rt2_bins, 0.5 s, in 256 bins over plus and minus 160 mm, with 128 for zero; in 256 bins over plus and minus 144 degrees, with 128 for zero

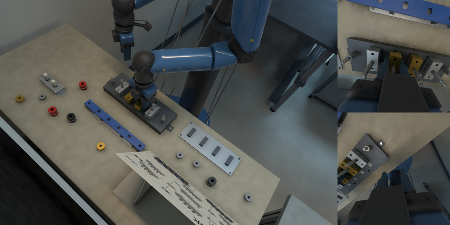R 281 -41 922, 0 0 -100, 0 -100 0, 36. L 275 173 857, 0 0 -100, 51 -86 0, 28. Base. Camera 444 647 1588, -29 -46 -84, -93 36 13

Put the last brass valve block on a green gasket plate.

0 128 128 128 128 128 128 157 128 128 123 128 128 128 140 128 128 128
